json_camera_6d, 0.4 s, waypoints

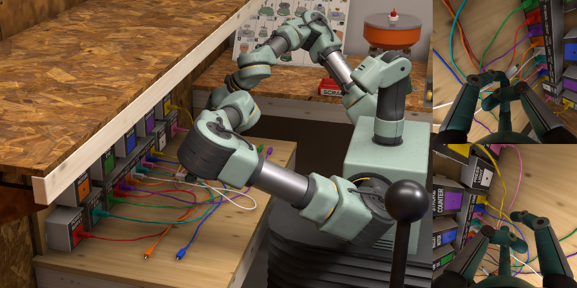R -26 -44 1839, -51 64 57, 74 67 -8, 29, tips 0 28 103, 17 10 147, -17 10 147. L -68 76 1655, -51 63 58, -81 -58 -8, 13, tips 0 -28 100, 7 -3 143, -7 -4 143. Base. Camera 846, -1 -91 -42
{"right": {"position": [-0.026, -0.044, 1.839], "rotation": [0.434, -0.382, 0.816, 0.740, 0.668, -0.081], "gripper": 0.029, "thumb": [0.000, 0.028, 0.103], "index": [0.017, 0.010, 0.147], "middle": [-0.017, 0.010, 0.147]}, "left": {"position": [-0.068, 0.076, 1.655], "rotation": [-0.283, 0.517, -0.808, -0.813, -0.576, -0.083], "gripper": 0.013, "thumb": [0.000, -0.028, 0.100], "index": [0.007, -0.003, 0.143], "middle": [-0.007, -0.004, 0.143]}, "base": [0.000, 0.000, 0.000]}

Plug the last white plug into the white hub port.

{"right": {"position": [0.105, -0.063, 1.949], "rotation": [0.522, -0.363, 0.772, 0.696, 0.704, -0.139], "gripper": 0.029, "thumb": [0.000, 0.028, 0.103], "index": [0.017, 0.010, 0.146], "middle": [-0.016, 0.010, 0.147]}, "left": {"position": [-0.077, -0.002, 1.820], "rotation": [-0.255, 0.654, -0.713, -0.852, -0.501, -0.154], "gripper": 0.000, "thumb": [0.000, -0.028, 0.100], "index": [-0.003, -0.001, 0.137], "middle": [0.002, -0.002, 0.138]}, "base": [0.000, 0.000, 0.000]}
